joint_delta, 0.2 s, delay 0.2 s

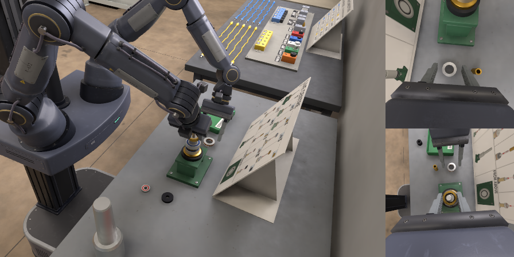R joints -23 40 -10 92 22 48 90, 497 3 152, 0 50 -87, 100 0 0, 35. L joints -9 49 -25 92 38 50 55, 511 151 40, 0 -50 -87, -100 0 0, 60. Torso joints 482. Base. Camera 715 -659 747, -25 73 -64, 92 38 8

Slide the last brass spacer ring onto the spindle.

R509513504506505483487465 L510516508498507487488500 B500500500
